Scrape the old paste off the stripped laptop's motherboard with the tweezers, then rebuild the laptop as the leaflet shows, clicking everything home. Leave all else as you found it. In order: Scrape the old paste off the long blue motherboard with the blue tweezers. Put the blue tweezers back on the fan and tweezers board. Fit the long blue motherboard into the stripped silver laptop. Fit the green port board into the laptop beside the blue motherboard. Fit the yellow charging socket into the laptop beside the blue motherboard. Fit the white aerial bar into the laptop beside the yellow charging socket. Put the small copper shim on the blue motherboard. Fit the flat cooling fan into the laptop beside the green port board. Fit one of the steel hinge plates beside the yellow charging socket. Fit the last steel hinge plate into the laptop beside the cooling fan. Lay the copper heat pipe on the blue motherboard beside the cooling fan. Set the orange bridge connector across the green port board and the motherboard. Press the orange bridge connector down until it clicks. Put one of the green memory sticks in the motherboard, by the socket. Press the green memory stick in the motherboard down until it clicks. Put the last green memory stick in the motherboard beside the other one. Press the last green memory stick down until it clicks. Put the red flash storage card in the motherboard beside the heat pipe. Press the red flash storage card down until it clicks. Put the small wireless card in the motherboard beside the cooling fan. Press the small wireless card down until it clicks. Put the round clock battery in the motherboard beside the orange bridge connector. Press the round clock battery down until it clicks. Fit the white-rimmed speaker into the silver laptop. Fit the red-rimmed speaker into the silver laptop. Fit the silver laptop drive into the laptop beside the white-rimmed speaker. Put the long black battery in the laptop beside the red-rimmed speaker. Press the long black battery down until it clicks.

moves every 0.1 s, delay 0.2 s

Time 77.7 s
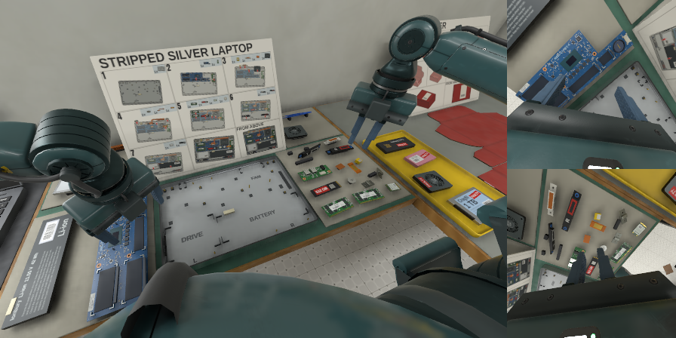C546 R562574349496600498587503451022e618535298 L441586307484598515550495587096e383520267 E480546

R495499496501496499500 L496501493500460497500
L496501494500460497500
L496501494500459497500e495501495
L496501494501459497500e494500493
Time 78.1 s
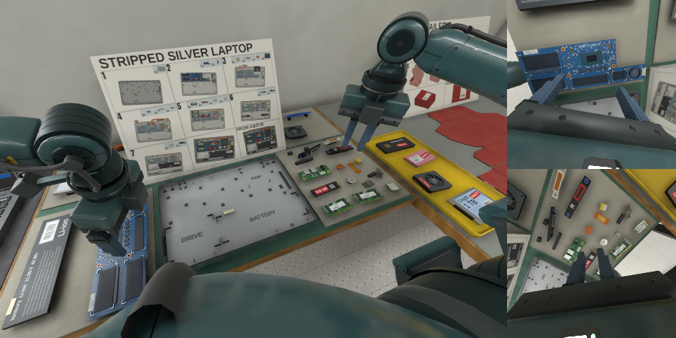C546 R557573346500600501592500461022e616534301 L439586303483599503492495600097e383521267 E480546

R500500500 L496501494502459497500e495498492
L496501494503459497500
L496500494503460497500
L497501495503460498500
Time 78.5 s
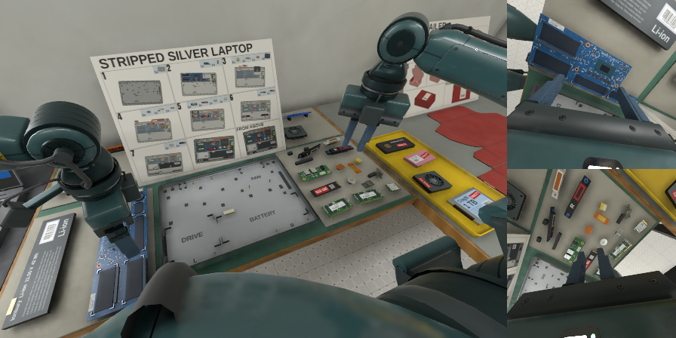C546 R558573346500600500592500460022e616534301 L437587301488599497436495577097e381522265 E480546

L497501495503459498500
L496501495503459498500
L496500496504461498500
L497501497503464498500e493499488
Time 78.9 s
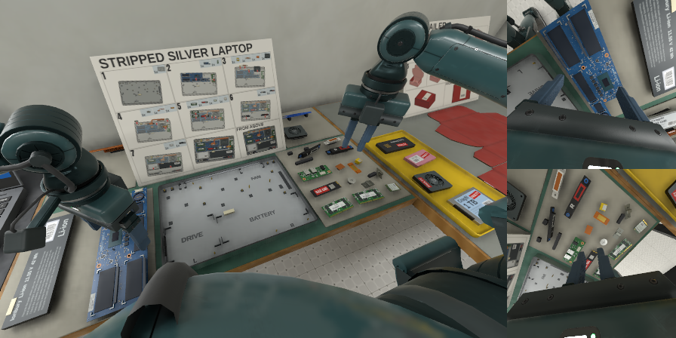C546 R558573346500600500592500460022e616534301 L436587299495600496404496527097e378523260 E480546

L497501497503469498500
L498502497502475499500
L498503498501483499500
L499504499501490499500
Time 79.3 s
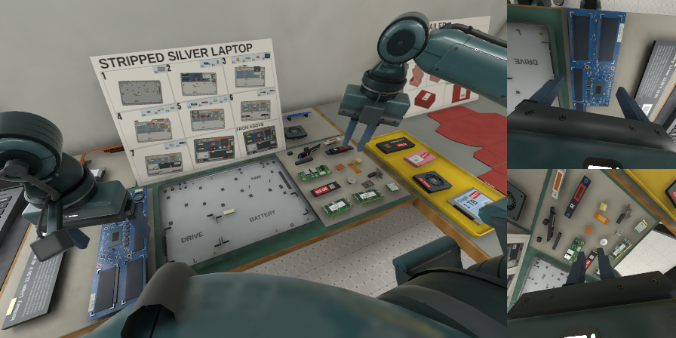C546 R558573346500600500592500460022e616534301 L434587297499600500403499477097e375523255 E480546

hold
hold
hold
hold
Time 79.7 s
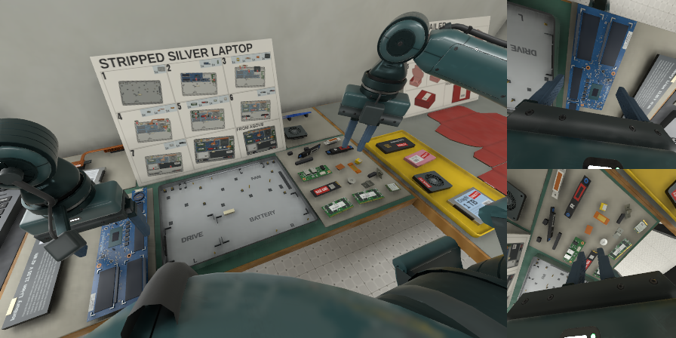C546 R558573346500600500592500460022e616534301 L434589297500600501406500465097e374524253 E480546

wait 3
R496503500500494500540 L500508501
R490508499500487500540 L499516501
R483515498500477499540 L499517500
R478519497500470499540 L500513499
R476520496499467500540 L500507500
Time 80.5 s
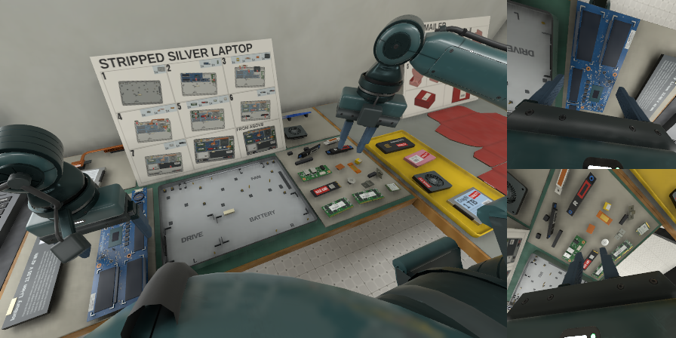C546 R556575346500600500595500469036e615534302 L434592297500600501406500465097e374525254 E480546

R477519496499468500540e489501514 Le500500500
R481517497500473500533
R485515498501480500500 L500500500500500501481
R491514499500488500500
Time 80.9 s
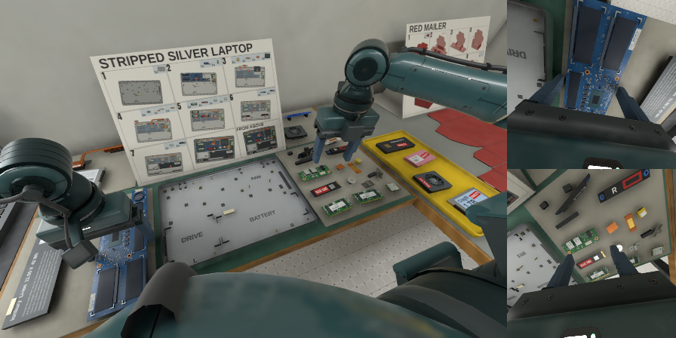C546 R546583344501600499599499514072e611536308 L434595297500600500406500465097e374527254 E480546

R496510500500495500500 L500500500500500500500
R499505500
hold
hold
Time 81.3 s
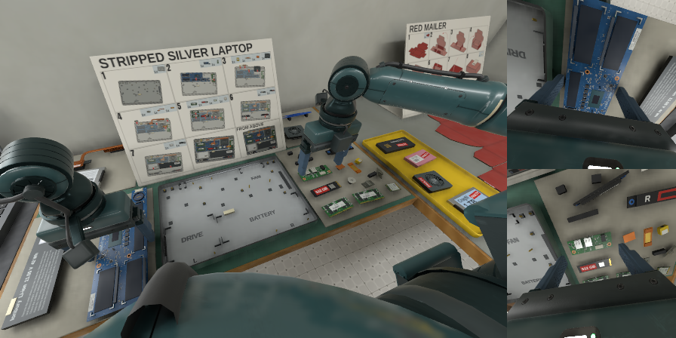C546 R542589344501600499594499534096e608537311 L434595297499600501406499465097e374527255 E480546

R501500500 L500498500
L500490500
R500500500 L503482502500503500500
L514481510500514500500
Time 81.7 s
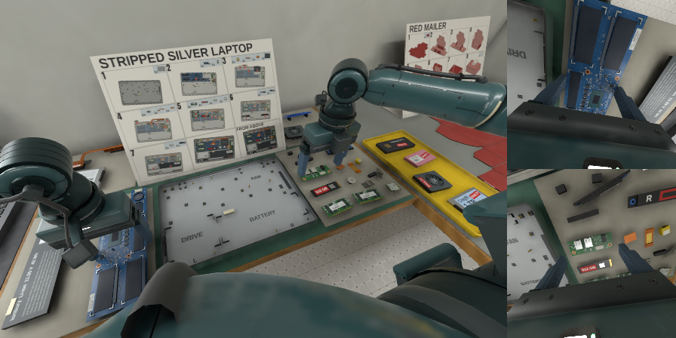C546 R542589344501600500594499534096e608537311 L434595297500600500406500465089e374527254 E480546

L525484519500527500500e518487528
L532491524500536500500
L535497526500539500500
L536500527500540500500
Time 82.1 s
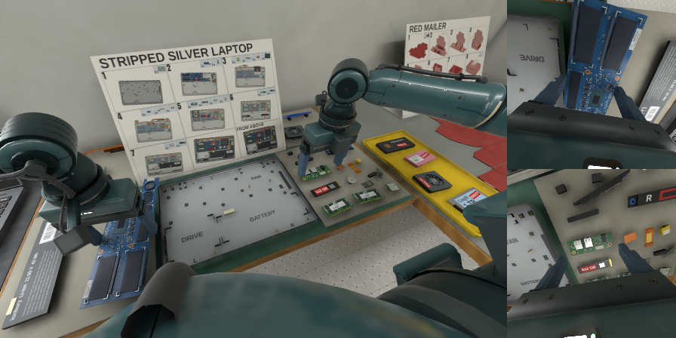C546 R542589344501600500594499534096e608537311 L439588301499600500401500485089e378523260 E480546

L537499527500541500500
L537500527500541499500
L536500527500540499500
L534500526501538500500
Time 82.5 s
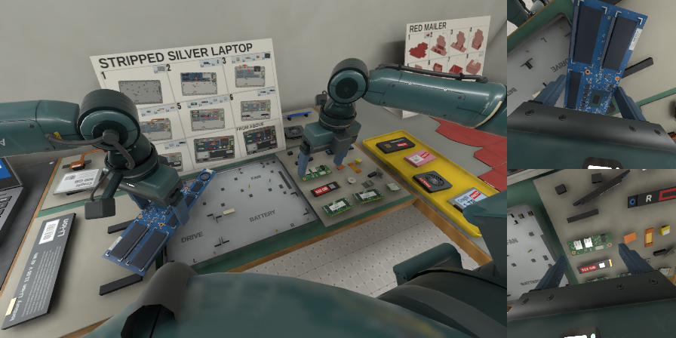C546 R542589344501600500594499534096e608537311 L454587312499600500410499543089e391523276 E480546

L532500524501536500500
L526507518500529499500
L518513513500521499500
L509514507501511500500
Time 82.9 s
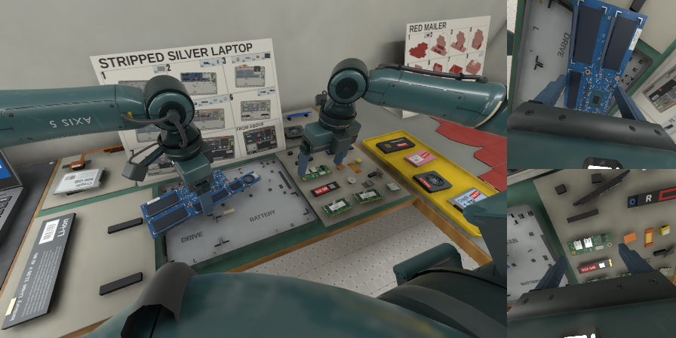C546 R542589344501600500594499534096e608537311 L469587323499600500447499585089e405525287 E480546

L503511503501504500500
L500506500
L500502500
hold
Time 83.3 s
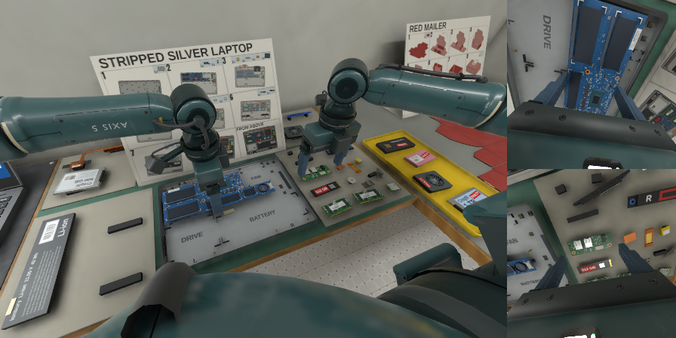C546 R542589344501600500594499534096e608537311 L474592327499600501465499594089e410529290 E480546

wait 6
L499501500
L499502500
L500504500
L500505500
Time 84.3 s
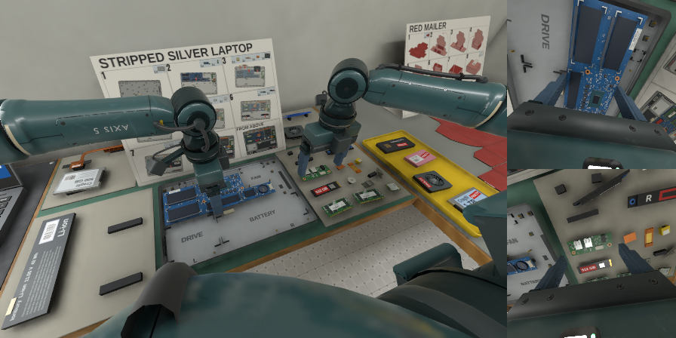C546 R542589344501600500594499534096e608537311 L474593327500600501465499594089e410529290 E480546

L500505500
L500505500
L500503500499500500500
hold
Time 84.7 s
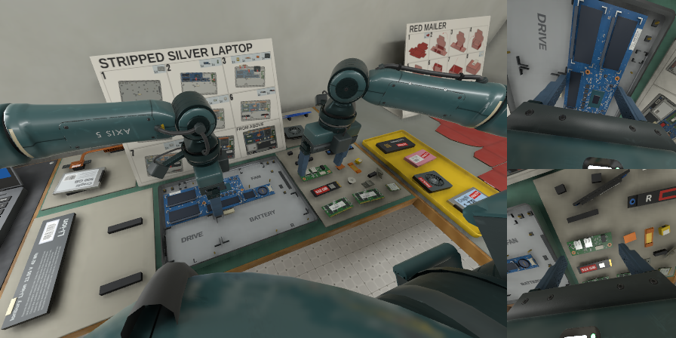C546 R542589344501600500594499534096e608537311 L474595327499600501465499594089e410530290 E480546

hold
R500508500500499500500 L500501499
R500515499 L500501499500500500510
R500516499 L500501500500500500503
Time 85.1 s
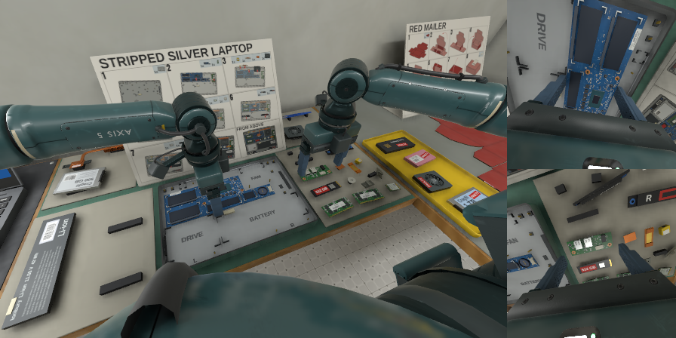C546 R542589344501600500594499534096e608537311 L474595327500600501465499594089e410531291 E480546

R500512499501500500500
R500507500
L500501500
hold
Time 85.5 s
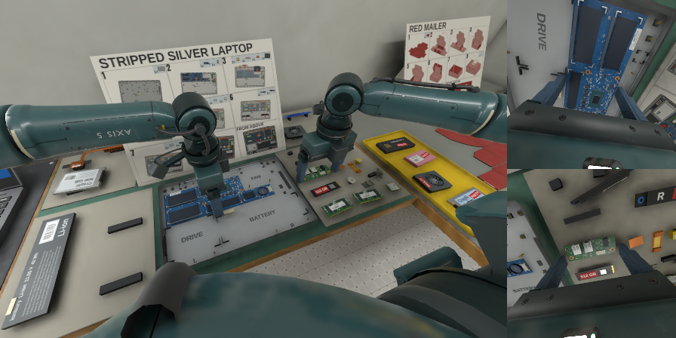C546 R541595343501600501594499535096e608538311 L474595327500600501465499594092e410531291 E480546

R500500500500500500481 L500499500
L500490500
L496480498500499500500
L481476491500495500500e481483488
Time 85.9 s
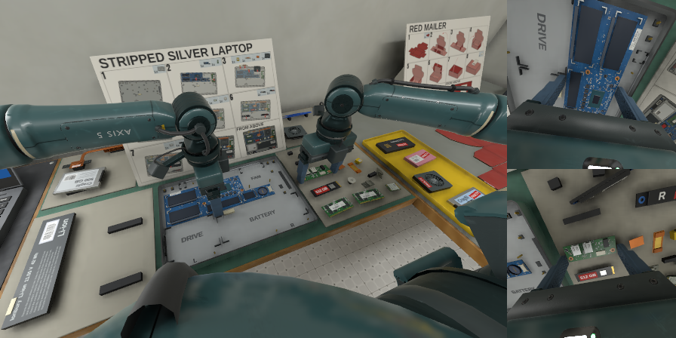C546 R542596343501600501594499535088e609539310 L474595327500600500465500594092e410530290 E480546

L464479483500490500500
L451484478500486500500
R500498500 L445489474499484500500
R500490500 L443491473499484500500
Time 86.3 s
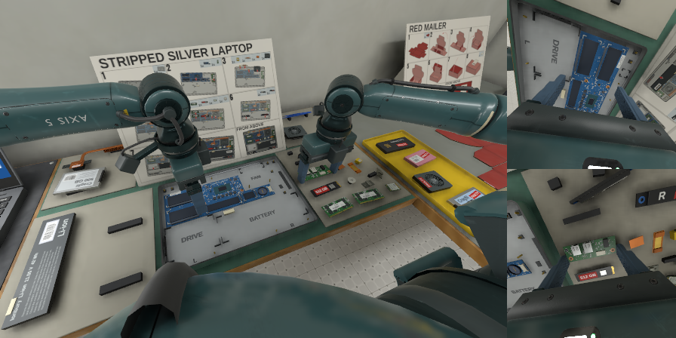C546 R542596343501600501594499535087e609539310 L464586322500600501456499590092e402525286 E480546

R498482500500502500500 L443492473500484501500
R492480499500513500500 L443492473500484501500e462497449
R485482498500525500500 L443492473499483500500e467498446
R480489496500534500500 L443492473499483500500
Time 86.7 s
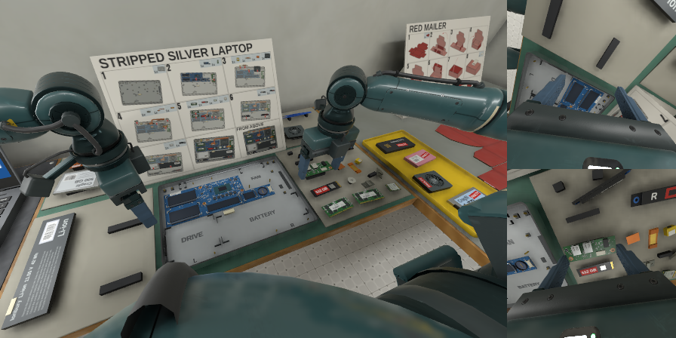C546 R541591343501600501595499532087e609538311 L440582311500600501436499577092e383523268 E480546

R478496496500539500500e486497515 L443492473499484501500
R476499496500541501500e483497515 L443491473499484501500
R476500496500541501500e483498515 L443491474500484500500
R476500495500541501500 L445492474500485500500
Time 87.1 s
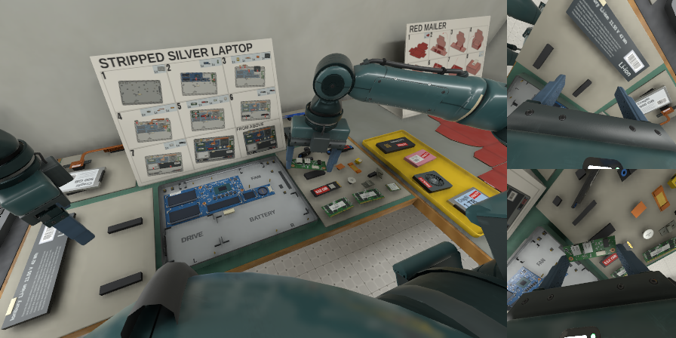C546 R532587342501600501598499481087e603536316 L415578299500600500419500559092e370524244 E480546

R476500495500541501500 L448493476499485501500
R477501496500539500500 L457494480499488501500
R479503497500537500500 L467495485500491501500
R483509497500530500500 L476496489500493500500
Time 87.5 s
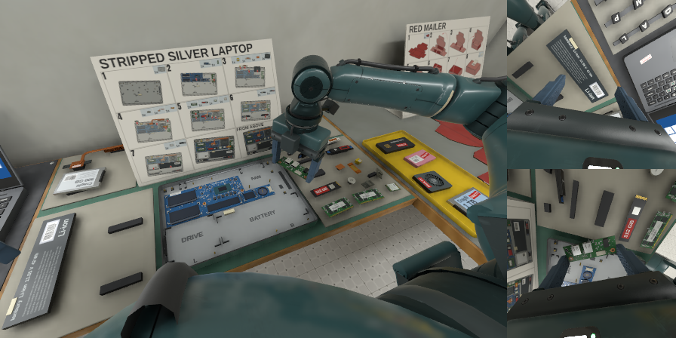C546 R522587340500600501570500429087e596536322 L393575289500600500408500539092e366528221 E480546

R488514498500523501500 L483497492499495500500
R494515499500513500500 L491499496
R498512500 L497500499500499501500
R500507500 L500500500
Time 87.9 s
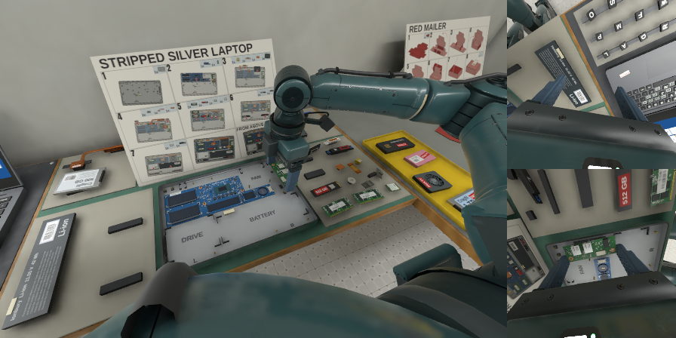C546 R515591339500600501536501407087e590538326 L383574284501600500405501531092e366531212 E480546

R500503499
hold
R500500500
hold
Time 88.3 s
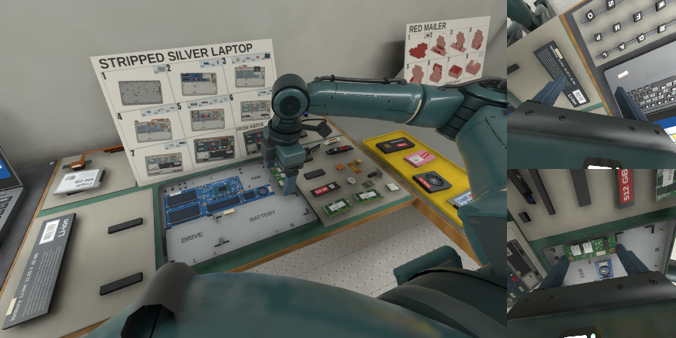C546 R515594339501600501535501406087e589540326 L383574284500600500405500530092e366531212 E480546

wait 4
R500501500
R500503500500500501500
R500505500
R500505500
R500505500
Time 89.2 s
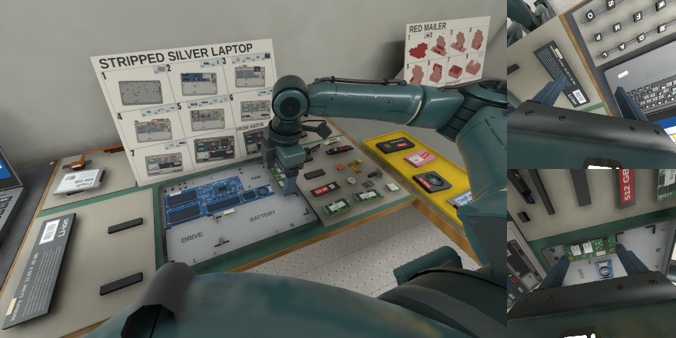C546 R515595339500600501535501406087e589540326 L383574284500600500405500530092e366531212 E480546

R500505500e500498500
hold
R500502500
hold
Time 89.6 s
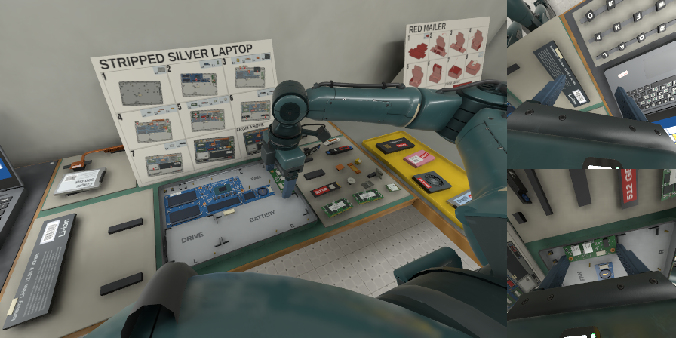C546 R515597339500600501535501406087e589541326 L383574284500600500405500530092e366531212 E480546

hold
R500501500
R500500500500500500510
R500500500500500500504
R500499500
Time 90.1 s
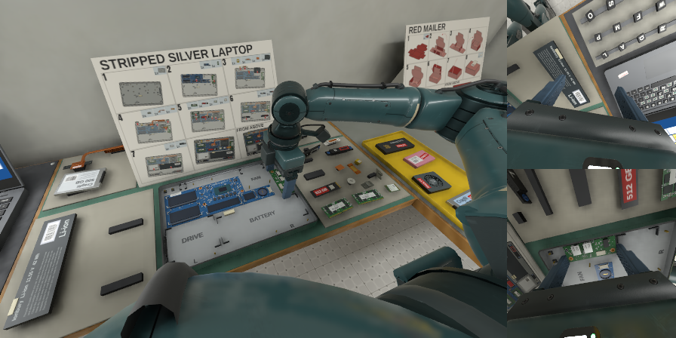C546 R515597339500600500535500406087e589540326 L383574284500600500405500530092e366531212 E480546

R500491499
R502482500501498500460
R512478504501489500460
R524480508500478500460
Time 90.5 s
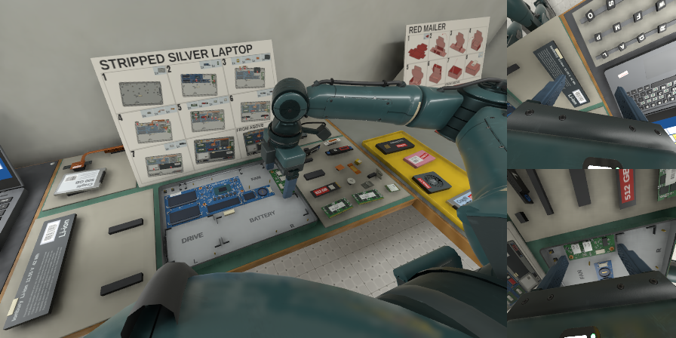C546 R515594339500600500535500407087e589540326 L383574284500600500405500530092e366531212 E480546

R535488511499468500460
R541495513500463500460
R545500514500460500466
R545500515500459500500
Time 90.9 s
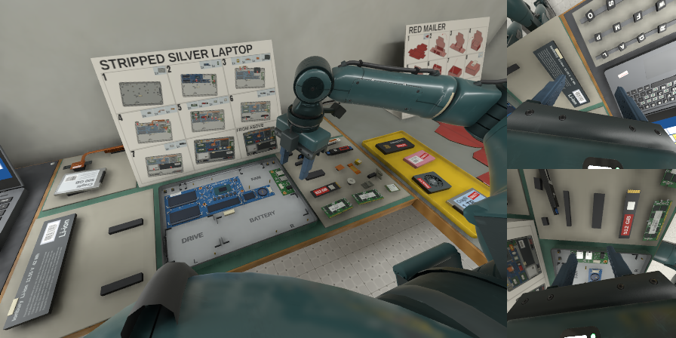C546 R527588342500600500566500425051e597537321 L383574284500600500405500530092e366531212 E480546

R544500515500459500500
R544501514501460499500
R544501514501460499500
R543500514500459500500
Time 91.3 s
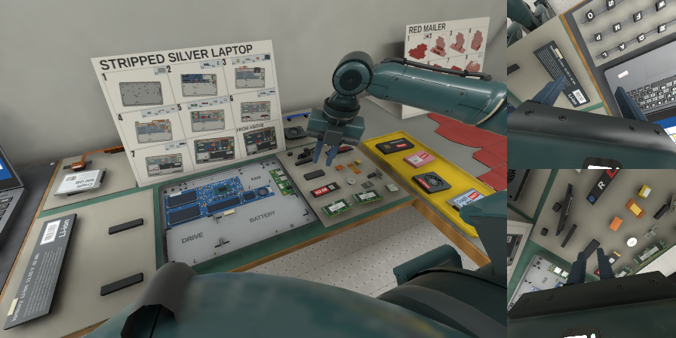C546 R546588348500600500597500475022e609537310 L383574284500600500405500530092e366531212 E480546

R541499513500461500500
R539500512501464499500
R533500510501470499500
R525501508500476499500
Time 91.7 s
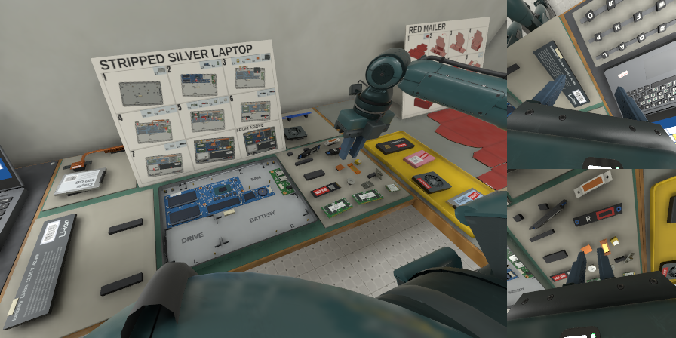C546 R566588354500600500593500537022e617537299 L383574284500600500405500530092e366531212 E480546

R516504506500485500500
R508506503500492500500
R503505501
hold
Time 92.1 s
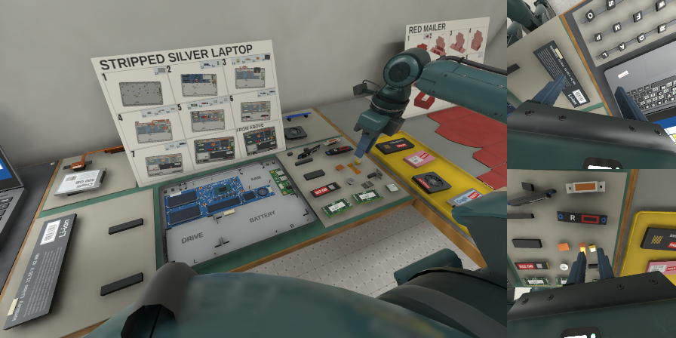C546 R574589357500600500581500558022e618537297 L383574284500600500405500530092e366531212 E480546

hold
hold
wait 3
R499508499
R499515499
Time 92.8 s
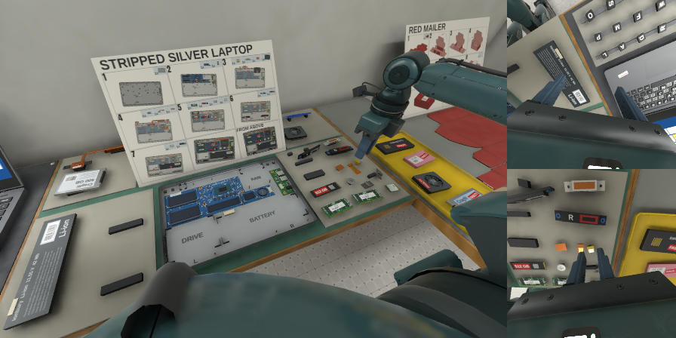C546 R574590357501600500581499559022e619537297 L383574284500600500405500530092e366531212 E480546

R500516500
R500513500
R500507500501500499500
R500502500
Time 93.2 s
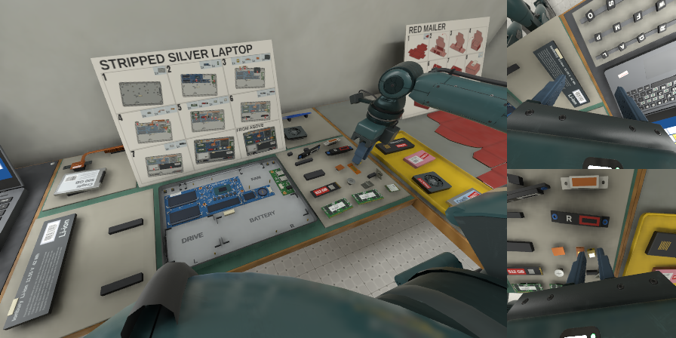C546 R574595357501600500580500559022e618538297 L383574284500600500405500530092e366531212 E480546

hold
R500500500500500500479
hold
hold
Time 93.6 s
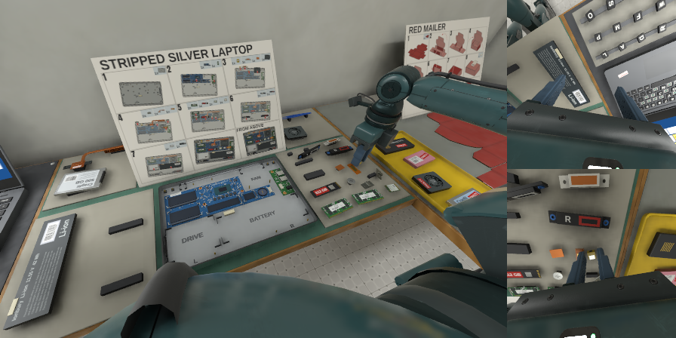C546 R574596357502600501580498559022e619538297 L383574284500600500405500530092e366531212 E480546

hold
R500498500
R500490500
R497481499
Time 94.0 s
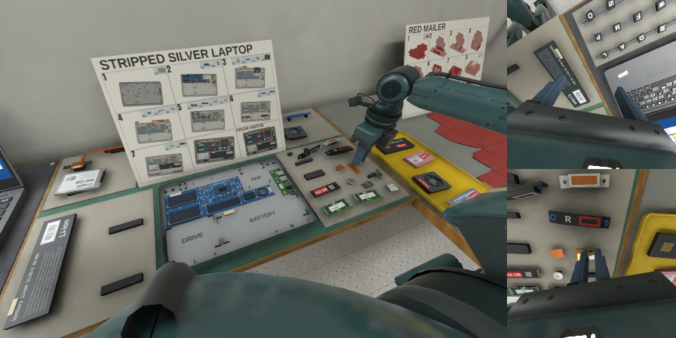C546 R574596357502600501580498559013e619538297 L383574284500600500405500530092e366531212 E480546

R483477497500501501500
R466480494500503500500
R451488491499504500500e484497525 Le501500500
R443496489499504500500
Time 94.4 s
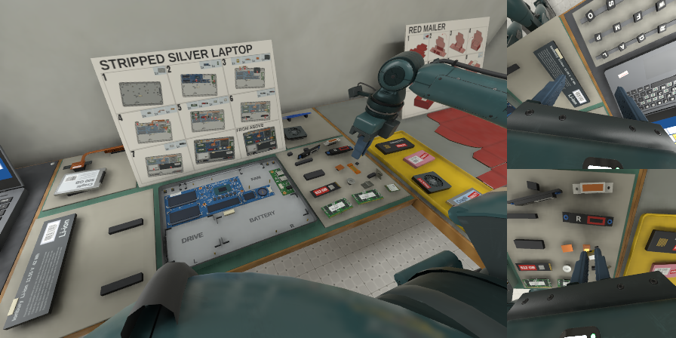C546 R569588356501600501581499558013e618537298 L383574284500600500405500530092e366531212 E480546

R439499489500504500500
R438501488500504500500
R439500488500504501500
R439500488500504501500e462499533
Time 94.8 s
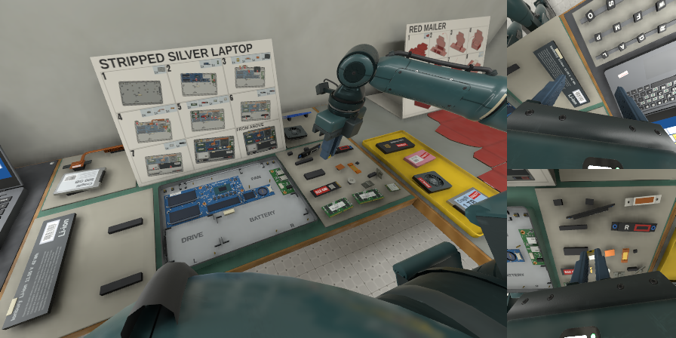C546 R544586352502600501585498553013e609536310 L383574284500600500405500530092e366530212 E480546

R439500488500504501500e456498531
R439500489500504500500e452499530
R439500489500504500500e448499525
R439500489500504501500e446499522
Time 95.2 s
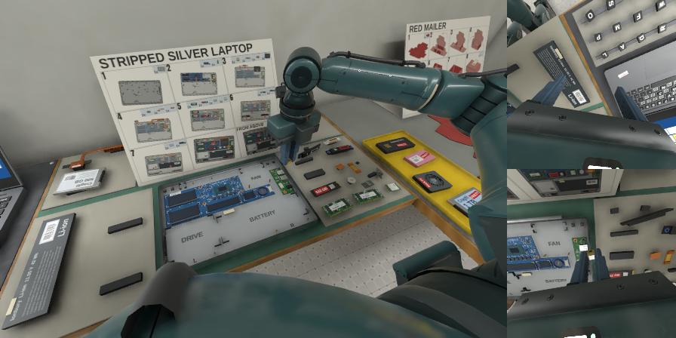C546 R515586346501600501588499548013e587536327 L383573284500600500405500530092e366530212 E480546

R439500489500504501500e445499517
R438500489500504501500e442500512
R438500488500504501500e440499508
R439500488500504501500e441499503
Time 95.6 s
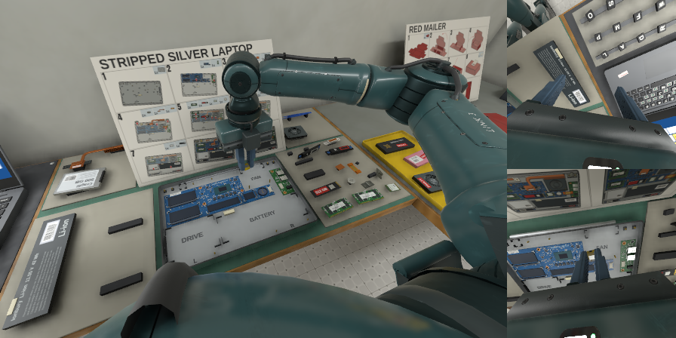C546 R492586342501600500590499543013e569536334 L383574284500600500405500530092e366530212 E480546

R441500489501504501500e443498498
R446502490500504501500e447500495
R457507493500503500500e458504493
R470514495e470507493
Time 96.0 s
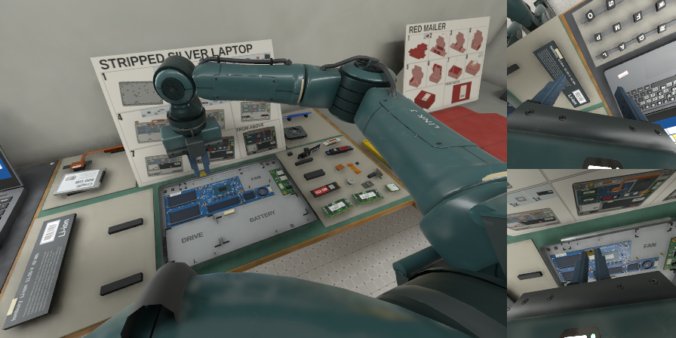C546 R466586337501600501593499537013e543535336 L383574284500600500405500530092e366530212 E480546

R485517498e486508496
R496513500e497506499
R500508500500500501500e502502501
Re502501501 Le500502500
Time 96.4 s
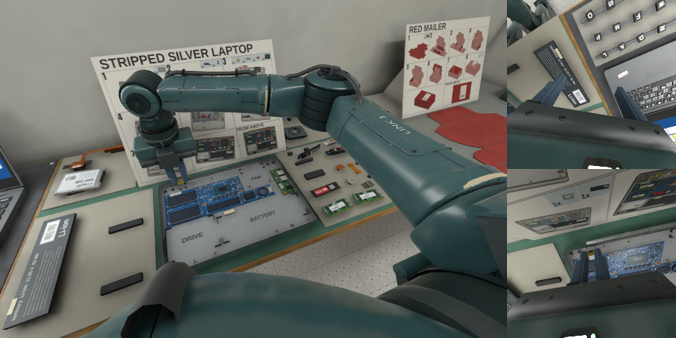C546 R455592336501600501594499535013e530538333 L383574284500600500405500530092e366531212 E480546

hold
hold
hold
hold
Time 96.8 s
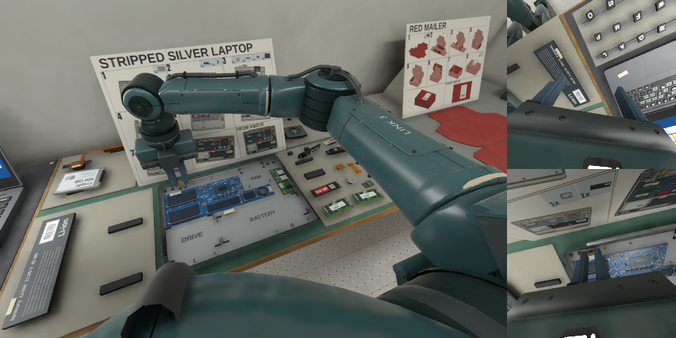C546 R455592335500600501594500535013e530538333 L383573284500600500405500530092e366530212 E480546

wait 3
R500501500500501500500
R500503500
R500505500
R500505500
R500505500
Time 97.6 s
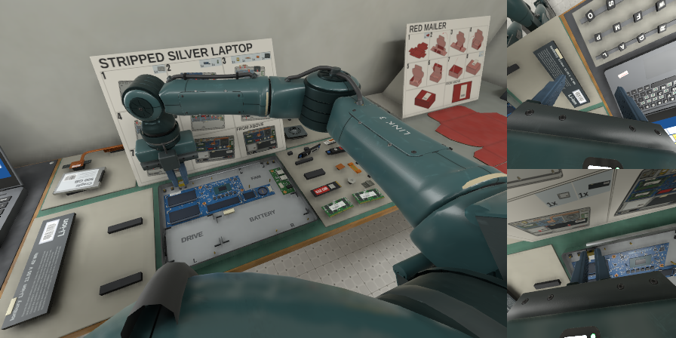C546 R455593335500600501594500534013e530538333 L383573284500600500405500530092e366530212 E480546

R500505500
hold
hold
hold
